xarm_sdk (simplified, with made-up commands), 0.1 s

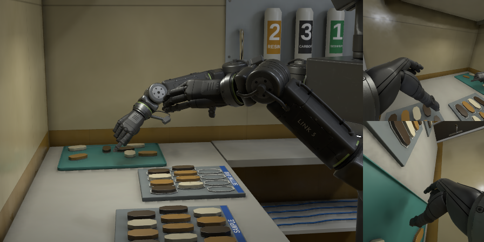R 497 -564 865, 40 -38 -84, 70 72 0, 48, tips 13 -2 104, 12 81 106, 5 36 62, -8 34 55, -18 33 50. L 574 9 1078, -9 -78 -62, -87 36 -33, 81, tips 13 10 103, 18 -89 104, 3 -89 105, -11 -90 102, -24 -88 86. Base. Camera 1124 960 1256, -48 -86 -19, -87 49 0
right.set_servo_cartesian([496.8, -563.6, 864.5, 179.8, 33.4, 135.6])
right.set_gripper_position(506)
right.move_thumb(12.6, -2.0, 104.4)
right.move_index(12.4, 80.9, 105.7)
right.move_middle(4.8, 36.3, 61.9)
right.move_ring(-8.0, 33.7, 55.2)
right.move_little(-17.8, 32.7, 49.7)
left.set_servo_cartesian([574.4, 9.2, 1077.8, -151.8, -45.5, -133.5])
left.set_gripper_position(850)
left.move_thumb(12.6, 10.3, 103.3)
left.move_index(17.7, -89.0, 104.3)
left.move_middle(3.4, -89.5, 105.3)
left.move_ring(-10.6, -90.1, 102.1)
left.move_little(-23.6, -87.9, 85.7)
base.move(0.0, 0.0, 0.0)

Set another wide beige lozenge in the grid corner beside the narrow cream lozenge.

right.set_servo_cartesian([541.1, -625.0, 857.6, 180.1, 34.7, 124.0])
right.set_gripper_position(499)
right.move_thumb(12.6, -1.9, 104.5)
right.move_index(12.4, 80.8, 105.7)
right.move_middle(5.3, 36.2, 61.2)
right.move_ring(-8.0, 33.6, 55.2)
right.move_little(-17.4, 33.0, 48.9)
left.set_servo_cartesian([574.4, 9.2, 1077.7, -151.9, -45.5, -133.5])
base.move(0.0, 0.3, 0.0)
